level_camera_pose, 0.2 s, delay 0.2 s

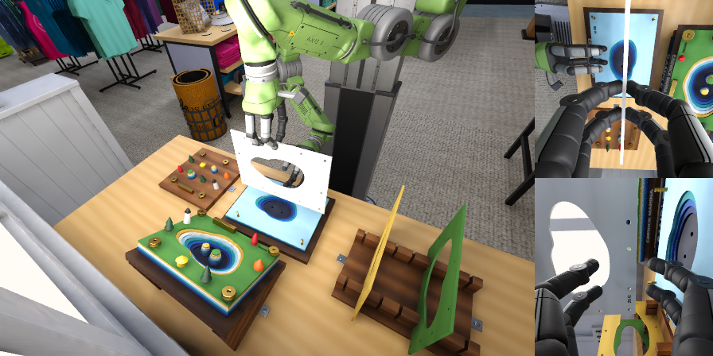R 21 500 487, -49 0 -87, 0 100 0, 55, tips 18 -36 146, 18 35 146, -18 35 146, -18 -36 146. L -29 335 448, 0 100 0, -49 -1 -87, 0, tips 18 7 145, 18 -7 146, -18 -7 146, -18 7 146. Base. Camera 622, -7 71 70, 100 10 0
R505625372451500413500600500055t500500500i500500500m500500500r500500500 L493584362500600500451499413000t500500500i500500500m500500500r500500500 B500500500

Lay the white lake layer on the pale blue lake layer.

Ri500499500 L493585363500600500451500413000t500480489i500530482m500529482r500471482
